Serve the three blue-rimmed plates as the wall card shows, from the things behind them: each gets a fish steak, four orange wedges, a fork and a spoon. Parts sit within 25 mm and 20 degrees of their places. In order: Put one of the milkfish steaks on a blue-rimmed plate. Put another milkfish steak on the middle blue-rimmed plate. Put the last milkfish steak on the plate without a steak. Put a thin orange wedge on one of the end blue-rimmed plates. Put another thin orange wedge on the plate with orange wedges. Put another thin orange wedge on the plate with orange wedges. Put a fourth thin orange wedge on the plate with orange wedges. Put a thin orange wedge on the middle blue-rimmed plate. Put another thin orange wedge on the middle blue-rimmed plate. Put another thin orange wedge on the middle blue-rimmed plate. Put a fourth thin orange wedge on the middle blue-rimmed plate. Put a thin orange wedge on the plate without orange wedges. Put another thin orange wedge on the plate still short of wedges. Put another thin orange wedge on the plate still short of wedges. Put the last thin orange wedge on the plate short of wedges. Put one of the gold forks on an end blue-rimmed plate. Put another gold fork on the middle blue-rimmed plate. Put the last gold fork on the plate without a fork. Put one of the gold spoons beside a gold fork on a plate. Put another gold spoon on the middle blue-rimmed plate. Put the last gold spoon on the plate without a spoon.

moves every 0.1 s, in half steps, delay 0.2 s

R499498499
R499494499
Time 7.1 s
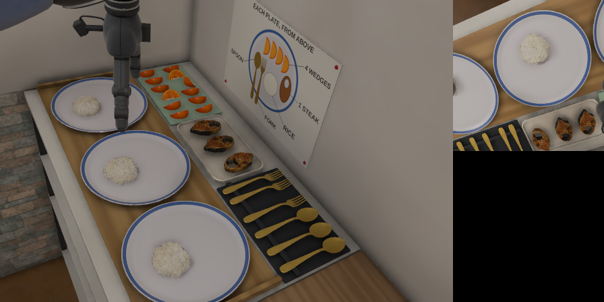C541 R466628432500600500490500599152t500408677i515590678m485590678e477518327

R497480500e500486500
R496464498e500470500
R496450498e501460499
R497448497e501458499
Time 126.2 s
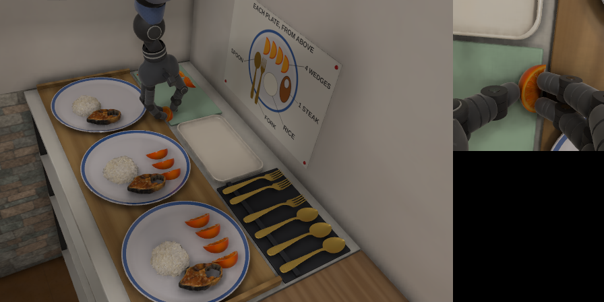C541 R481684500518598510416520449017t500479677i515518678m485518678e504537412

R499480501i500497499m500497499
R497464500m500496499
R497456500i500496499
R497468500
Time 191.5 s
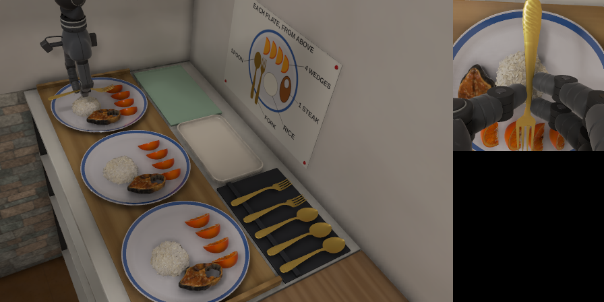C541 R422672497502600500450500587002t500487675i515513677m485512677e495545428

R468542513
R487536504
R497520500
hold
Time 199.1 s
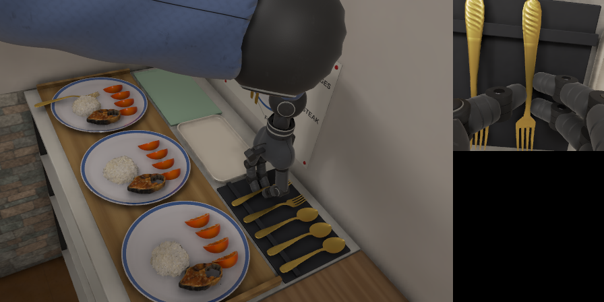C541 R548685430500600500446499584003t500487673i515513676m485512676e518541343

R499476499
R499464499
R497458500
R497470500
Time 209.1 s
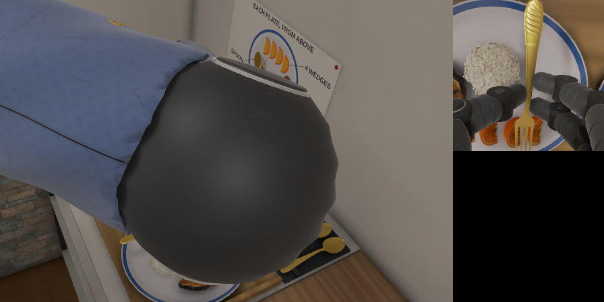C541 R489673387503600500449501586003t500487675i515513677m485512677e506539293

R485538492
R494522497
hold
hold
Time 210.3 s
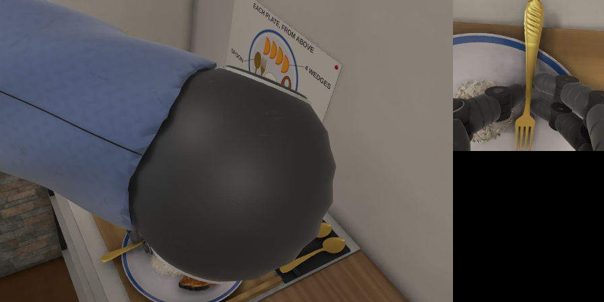C541 R483682384502600500449501586007t500485675i515515677m485513677e507541295

Rt500498500i500502500m500503500
Rt500497501
R499492499t500493502i500506501m500507501
R500474500
R511456503t500495501
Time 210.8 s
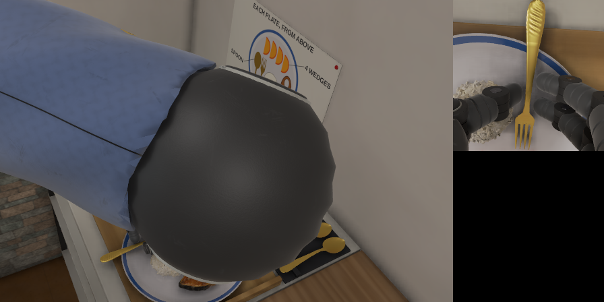C541 R483682384502600500449501586013t500482675i515517677m485517677e507541295

R545448516i500502500
R578452526
R605470534
R617486539499500501500e516490529
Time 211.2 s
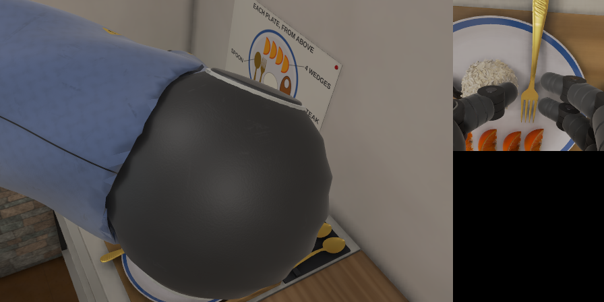C541 R490673386502600501449500586023t500476677i515522678m485522678e505540291

R624494540e518490540
R627494540e519490545
R625496537
R624494540
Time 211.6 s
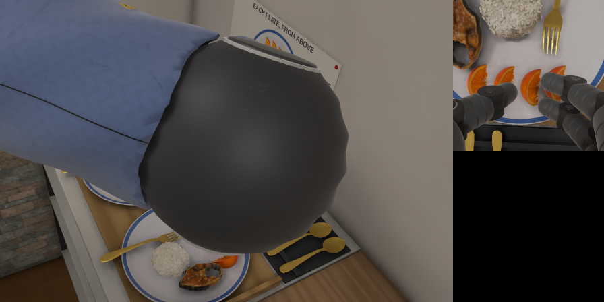C541 R516671394500600500449500586023t500476677i515522678m485522678e508538297

R622498537
R617500536
R606508532e521502573
R588516527e518502573
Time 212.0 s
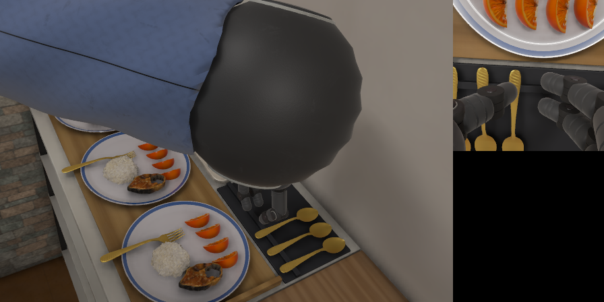C541 R544671402500600500449500586023t500476677i515522678m485522678e512537309

R555526518500498497500
R522530507
R504520499500500497500
R499502499
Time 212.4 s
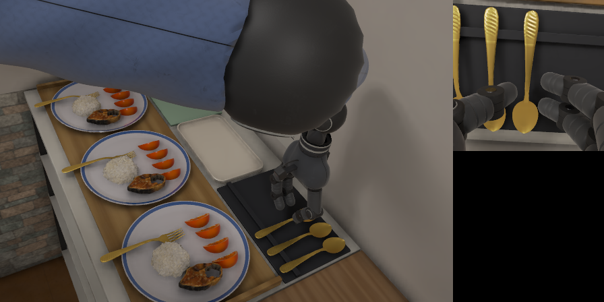C541 R561676408499600500448500586023t500476677i515522678m485522678e516537323

hold
hold
R497514503t500504500i500496500m500496500
R498530504t500504499i500498499m500497499
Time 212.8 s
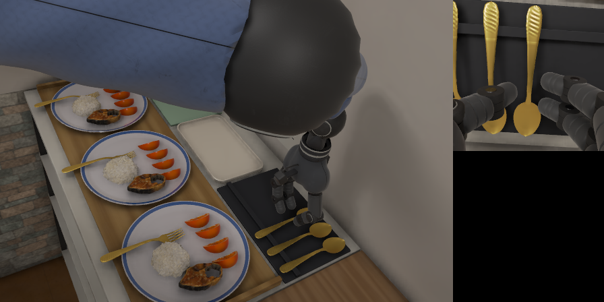C541 R562678408500600500449500586023t500476677i515522678m485522678e516538324

R499534501t500504500i500497500m500497500
R497528500t500504498i500497499m500497499
R496514498t500508497i500494498m500494498
R496502498t500501500i500500501m500499500
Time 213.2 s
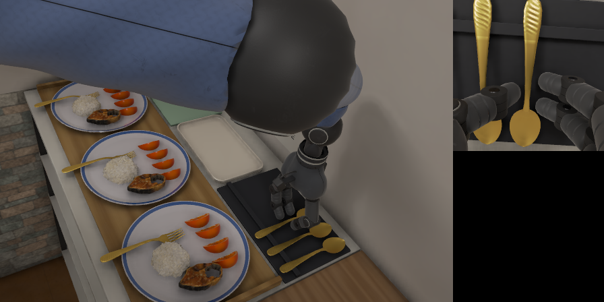C541 R562684408500600500448500586017t500480676i515520678m485519678e516540327

Rt500503500i500498500m500498500
Rt500505498i500497499m500496499
Rt500507498i500495499m500494499
Rt500508497i500494498m500494498
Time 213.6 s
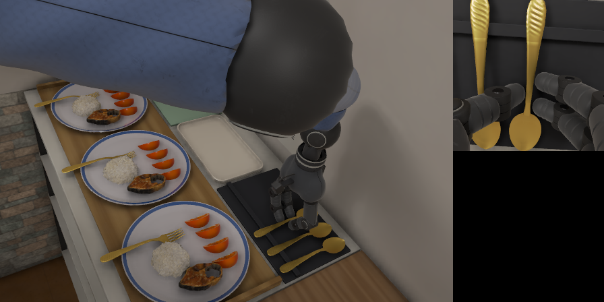C541 R562685408500600500449500586008t500485675i515516677m485516677e517541328

R499496499i500494499
Rm500494498
Ri500494498
Rt500507498
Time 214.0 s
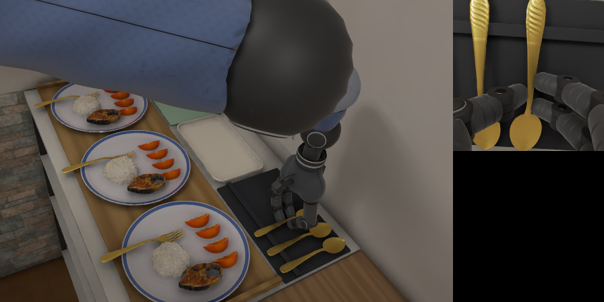C541 R562685408500600500448500586003t500488674i515514676m485513676e516541328

Ri500494498
R496488498
R497478500i500493498m500494498
R497462500
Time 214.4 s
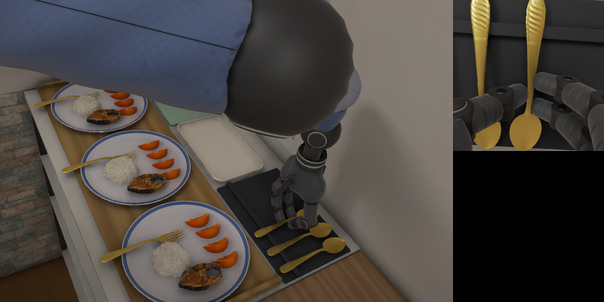C541 R562685408500600500449500586003t500488674i515514676m485513676e517541328

R497454500
R496468498
hold
hold
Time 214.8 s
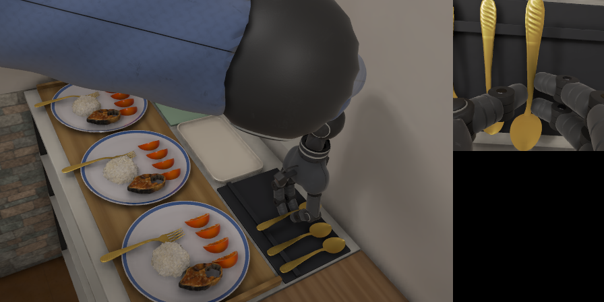C541 R562678408501600500449500586003t500488675i515514677m485513676e516539325

hold
R487480507e504492510
R472464517
R445462537
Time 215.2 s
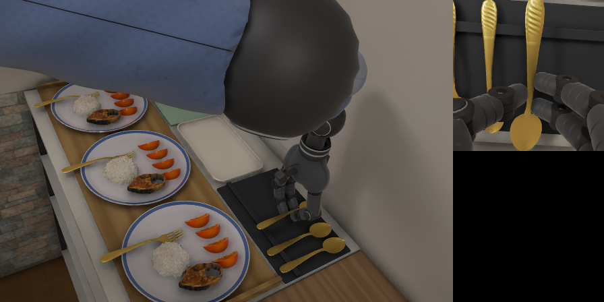C541 R562678408500600500449500586003t500488675i515514677m485513676e516539324

R417472555
R398482570e507496540
R391492574500498500500
R390496575
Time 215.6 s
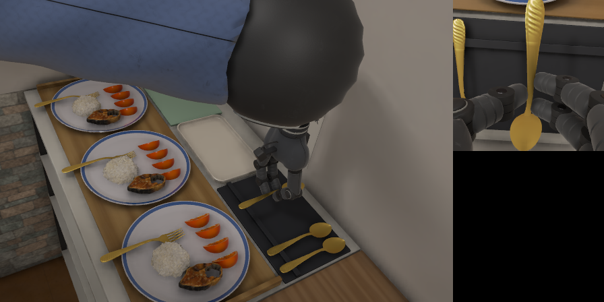C541 R548671418501600500449500586003t500488675i515514677m485513676e516536325

R387498575e508508561
R388498576t500508497m500493498e506506568
R388496576501498501500e506504577
R387496578e502502582
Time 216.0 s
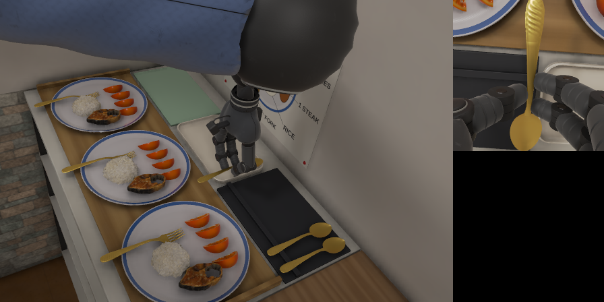C541 R524671435502600500448501585003t500488675i515514677m485513676e518536337

R385496576
R388496576500498500500
R388498576e492510600
R387496578e487508604
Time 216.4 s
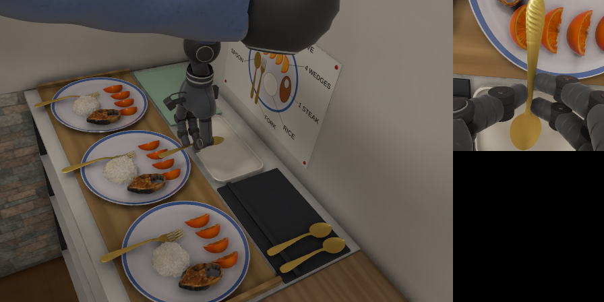C541 R500671452501600500447501585002t500488675i515514677m485513677e518537355

R387496578e482512607
R388496576500498500500e479512604
R388494576e473510607
R387498575e468516606
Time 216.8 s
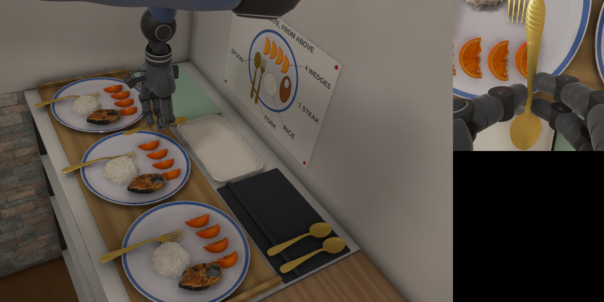C541 R476671469502600500446501584002t500488675i515514677m485513677e516539378

R388496576e459514612
R387498575501498501500e455516607
R387498575e448514608
R388498576
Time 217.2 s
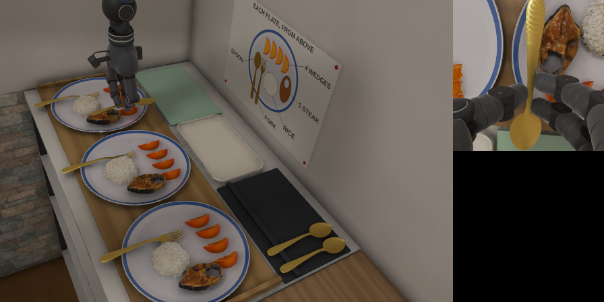C541 R452671486502600500446501584002t500488675i515514677m485513677e508541403

R390498575
R395504570
R406512563501498499500e434518588
R423526549
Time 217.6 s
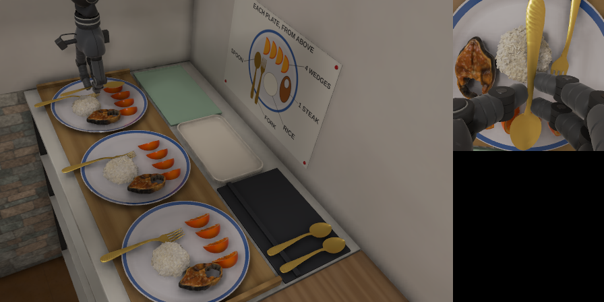C541 R429671503501600500445501584002t500488675i515514677m485513677e495544427

R442536537
R467542520
R487536507
R496522498
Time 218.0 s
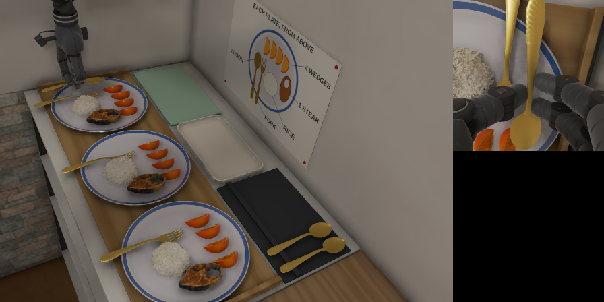C541 R414678513502600500444501583002t500488675i515514677m485513677e483550443

hold
hold
hold
hold
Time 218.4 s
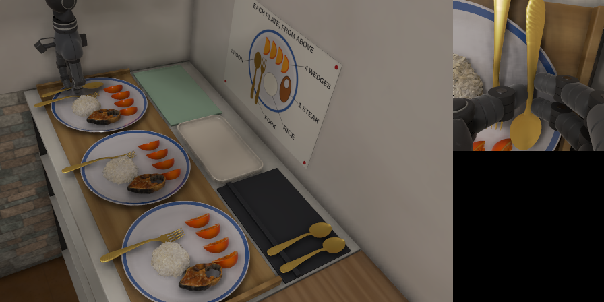C541 R413683513502600500444501583002t500488675i515514677m485513677e481554444

R499498499
hold
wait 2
Rt500504498i500496499m500496499
Rt500501500i500499500m500499500
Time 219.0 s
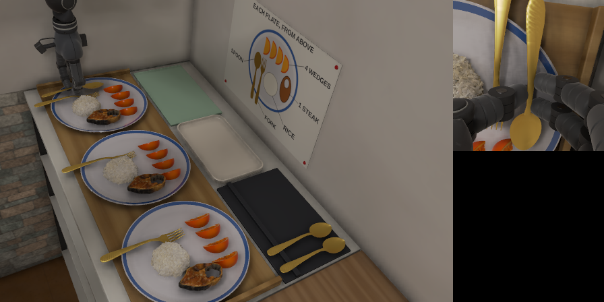C541 R413683513502600501444500583002t500488675i515514677m485513677e481554444

Rt500498500i500501500m500501500
R499496499t500497500i500503500m500503500
hold
hold
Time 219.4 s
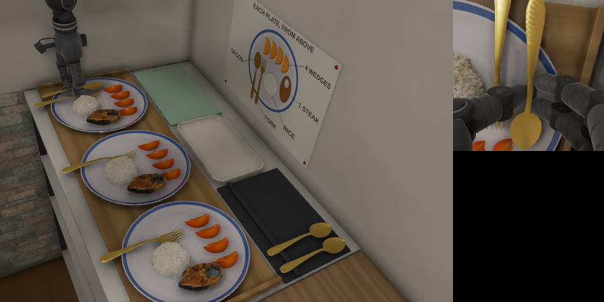C541 R413683513502600501444501583006t500487675i515515677m485514678e481554444

Rt500497500m500502500
R497494500t500493501i500503500m500505500
R499478499t500492501i500505500m500506500
R506460492t500494501i500504501
R532450476i500503501e532468467
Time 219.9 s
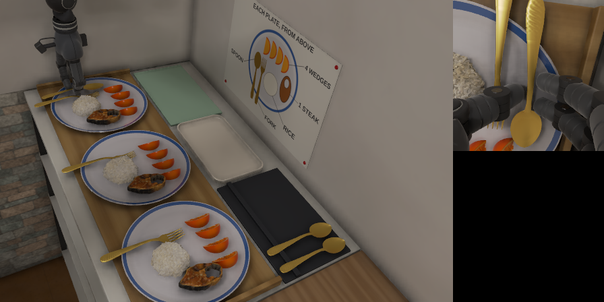C541 R413682513502600501444501583013t500482675i515518677m485518677e481553444

R558452454e550460445
R583466437
R596482427
R602492425e565486399
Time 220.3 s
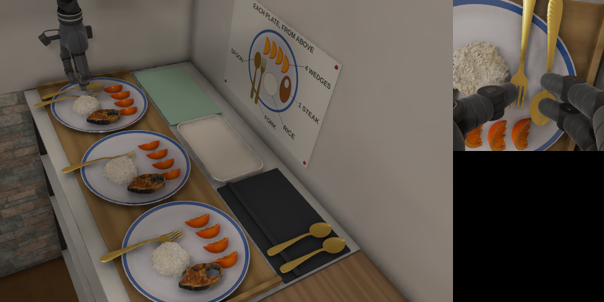C541 R421673508502600501444500583023t500477676i515522678m485522678e488546437

R603498423497502500500e559490396
R602498422e555492392
R602498422e550490392
R602496422e545488387
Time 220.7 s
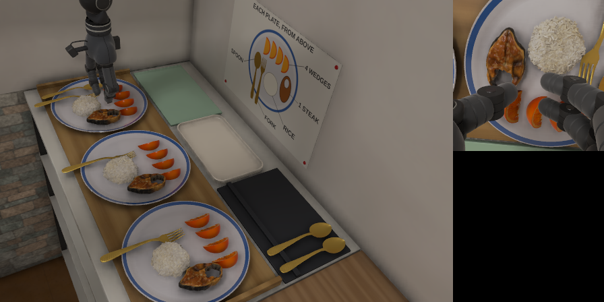C541 R443671491502600501445500583023t500477676i515522678m485522678e503543415

R602496422e538492388
R602496422500502500500e533494385
R602498422e527490388
R602498422
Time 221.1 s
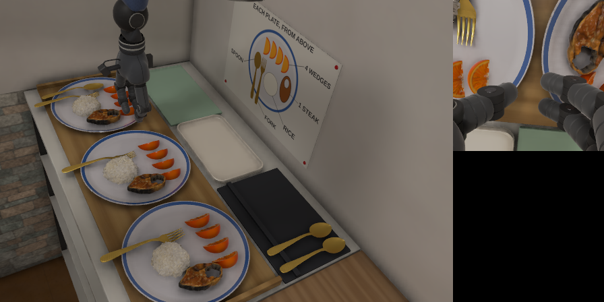C541 R466671474502600500445500583023t500477676i515522678m485522678e513540390

R602496422
R602496422500502500500e510496398
R602498422e507494404
R602498422e502492408
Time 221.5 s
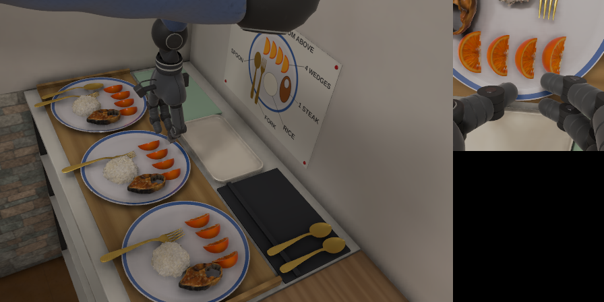C541 R489671457501600501446500584023t500477676i515522678m485522678e518538365

R602498419
R603492423500502500500
R601498420497502500500
R602496422e494500440
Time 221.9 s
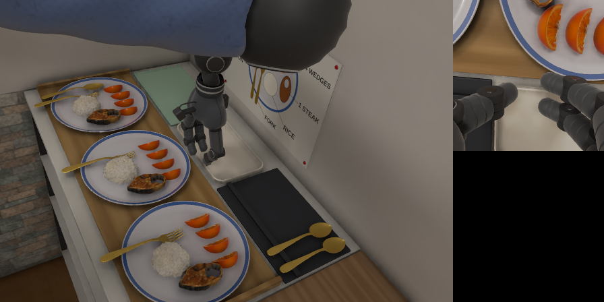C541 R512671440500600501446499584023t500477676i515522678m485522678e518536343

R602498422e492496445
R601496423e492498450
R601496423e493504457
R599498425499502499500e493502469
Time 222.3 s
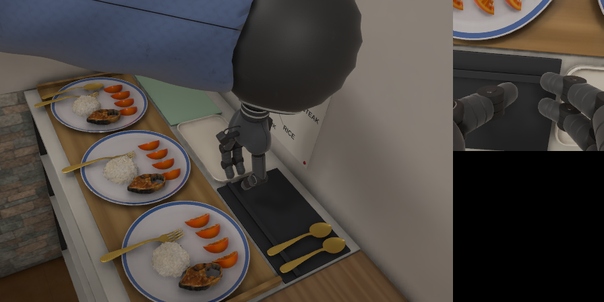C541 R535671423500600500447500585023t500477676i515522678m485522678e517536328

R595500429e495502480
R585506435e498506489
R571516445e499510499
R547526462500502497500
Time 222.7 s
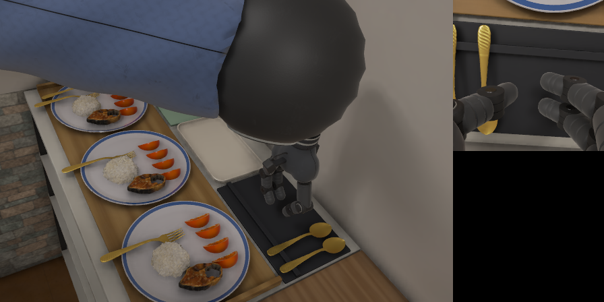C541 R557672406499600500447500585023t500477676i515522678m485522678e515536319

R521528481
R505518493
hold
hold
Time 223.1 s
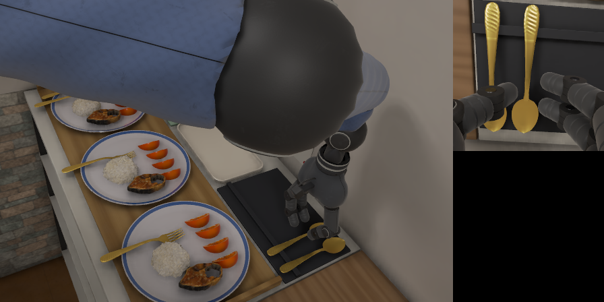C541 R568678397499600500448500586023t500477676i515522678m485522678e515538319

hold
hold
hold
R496496501
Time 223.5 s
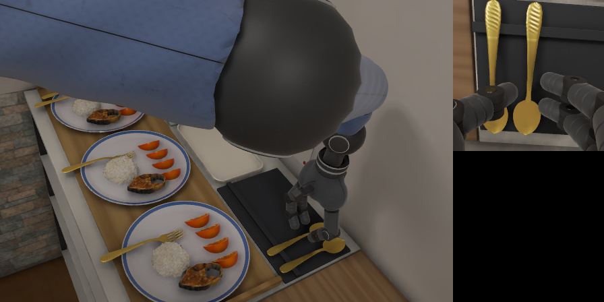C541 R569678397500600500448500586023t500477676i515522678m485522678e515538319

hold
hold
hold
R496512498t500504500i500496500m500496500
R494526497
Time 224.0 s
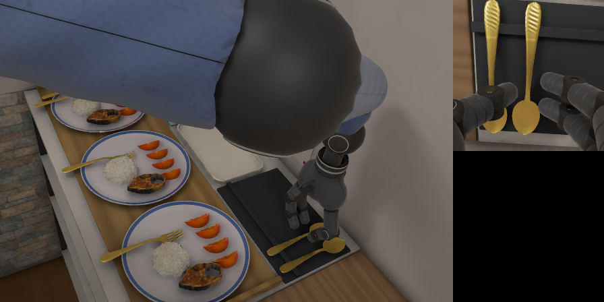C541 R568678398500600500448500586023t500477676i515522678m485522678e515538319

R494532497
R497528500t500502499i500497499
R497516500t500500501i500499500
Rt500503499i500497499m500498499
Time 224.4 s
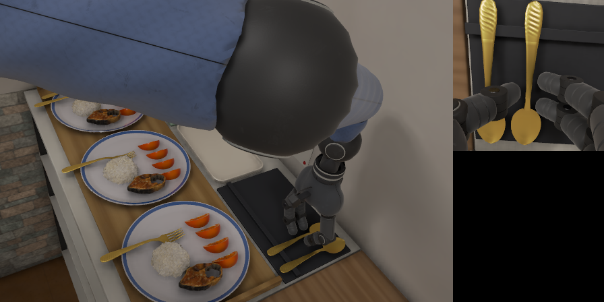C541 R568683397500600500448500586016t500480676i515519678m485519678e515540320

Rt500507498i500495499m500496499
R497502497501500501500t500509497i500493498m500494498
Rt500506498i500495499
Rt500501500i500498500m500499500
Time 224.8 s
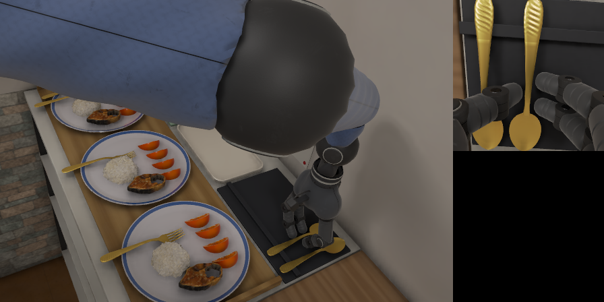C541 R568685397500600500448500586011t500483675i515516677m485517677e515541321

Rt500498501i500501501m500501501
Rt500501500i500498500m500498500
R497496500t500506498i500495498m500495499
Rt500507497i500494498m500494498
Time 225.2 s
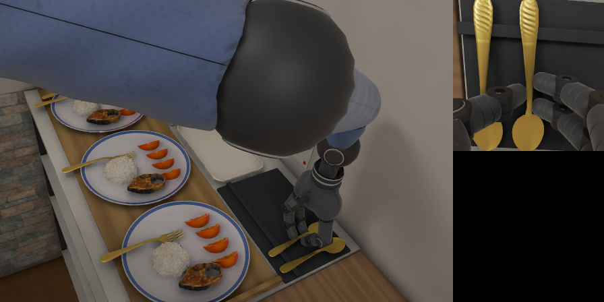C541 R568685397499600500448499586005t500487674i515513676m485515676e515541321

Rt500508497i500493498m500494498
hold
R497496497
R497488497m500494498
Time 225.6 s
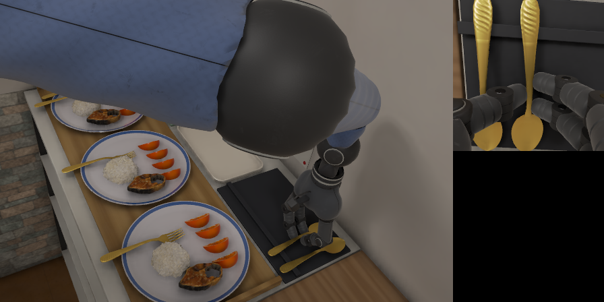C541 R568685398499600500448499586003t500488674i515513676m485513676e515541321

R497478500
R497464500
R497456500
R496468501
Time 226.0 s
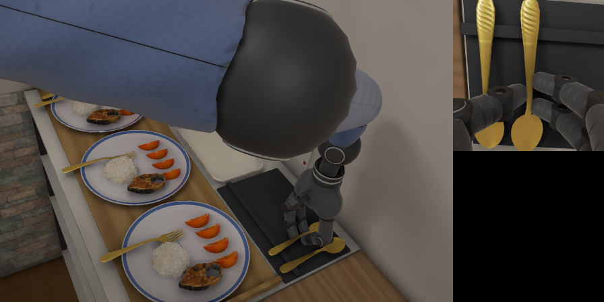C541 R568684397500600500448499586003t500488674i515513677m485513676e515540320

R496486501
Re504494516
hold
Ri500492497
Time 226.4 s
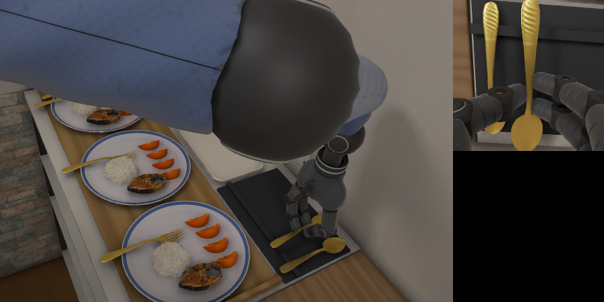C541 R568678398500600501448499586003t500488674i515513677m485513676e515539318

R496492498
R487478504
R474468510
R444466525
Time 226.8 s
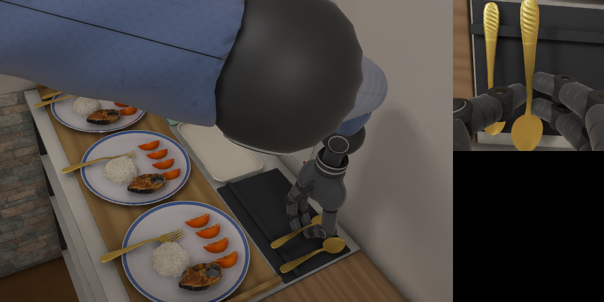C541 R568678397499600500448499586003t500488674i515512677m485513676e515538318

R412472538
R392480548
R385490552
R380496553e507500526
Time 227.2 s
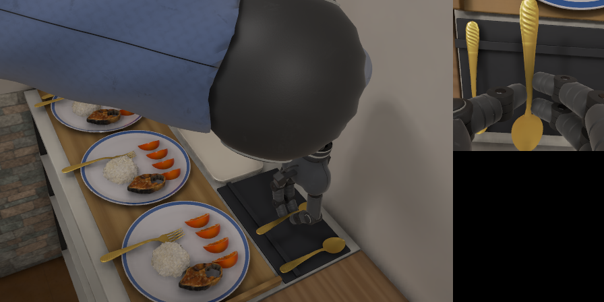C541 R557672403500600500448500586003t500488674i515512677m485513676e514536315

R379498555e509498536
R380496553e508502539
R379498552e510502546
R378498553
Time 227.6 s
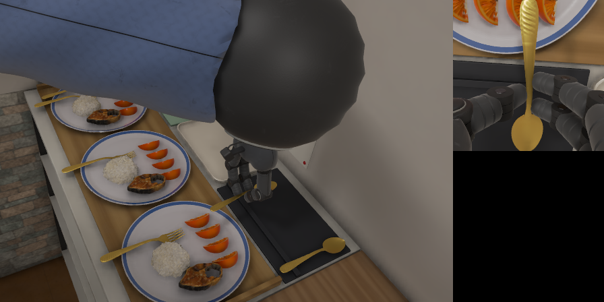C541 R531671414501600500448500586003t500488674i515512677m485513676e515536319

R380496553
R380496553500500500500e510504564
R378498553e508506577
R379496555e507506584
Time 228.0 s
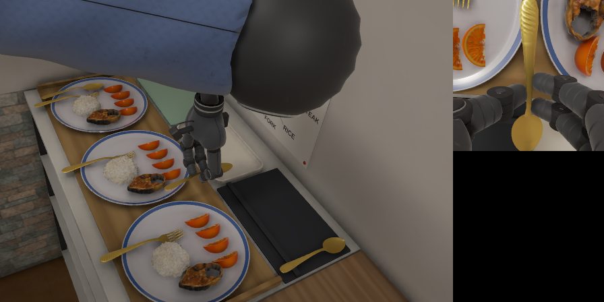C541 R506671426500600500448500586003t500488674i515512677m485513676e517537331

R379498555501498501500e502510591
R380498553e499512593
R382498552500500500500e495514603
R389504548e492518600
